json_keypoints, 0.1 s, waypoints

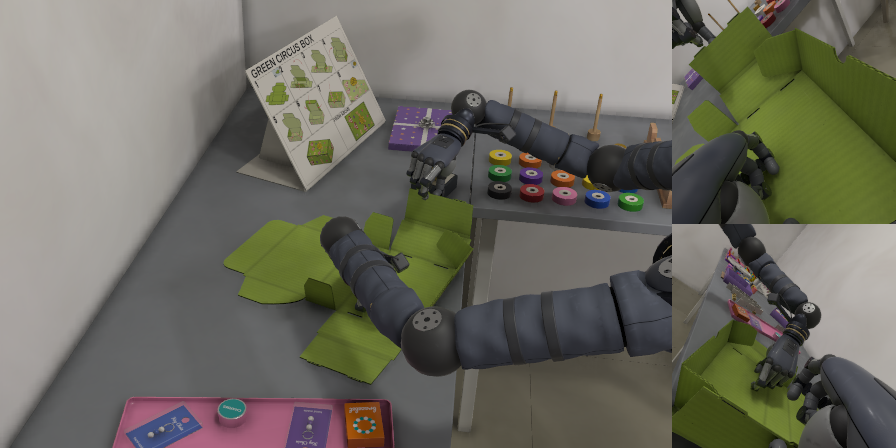R 590 -153 112, 7 43 -90, 2 90 43, 26, tips 16 18 106, 16 75 108, 6 44 74, -10 40 66, -21 39 60. L 598 54 -1, 1 0 -100, -1 100 0, 29, tips 16 -16 107, 16 -78 107, 6 -43 74, -10 -40 66, -21 -39 59. Base. Camera 40 1174 962, 42 -73 -54, -87 -50 1
{"right": {"points": [581.5, -204.2, 220.2, 589.5, -173.7, 102.2, 590.4, -132.2, 121.9], "thumb": [16.4, 18.4, 106.1], "index": [16.4, 75.0, 107.8], "middle": [6.0, 43.6, 74.2], "ring": [-9.6, 40.1, 65.9], "little": [-21.3, 39.0, 59.7]}, "left": {"points": [597.0, 53.7, 119.2, 597.7, 78.3, -0.9, 598.1, 29.1, -0.8], "thumb": [16.1, -16.3, 106.8], "index": [16.0, -77.6, 107.3], "middle": [6.4, -43.4, 74.0], "ring": [-9.8, -40.0, 66.3], "little": [-21.2, -39.3, 59.5]}, "base": [0.0, 0.0, 0.000]}

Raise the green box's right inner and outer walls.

{"right": {"points": [584.4, -180.3, 223.0, 592.1, -147.1, 106.5, 592.5, -114.3, 121.5], "thumb": [16.4, 26.4, 105.1], "index": [17.4, 67.0, 105.8], "middle": [6.0, 43.6, 71.4], "ring": [-9.6, 40.1, 62.9], "little": [-20.3, 39.0, 56.7]}, "left": {"points": [594.9, 55.1, 109.1, 596.4, 78.5, -11.1, 596.6, 30.0, -10.7], "thumb": [16.9, -15.8, 106.8], "index": [15.8, -77.2, 108.6], "middle": [6.4, -43.4, 74.1], "ring": [-9.9, -40.9, 65.6], "little": [-20.9, -39.3, 59.6]}}
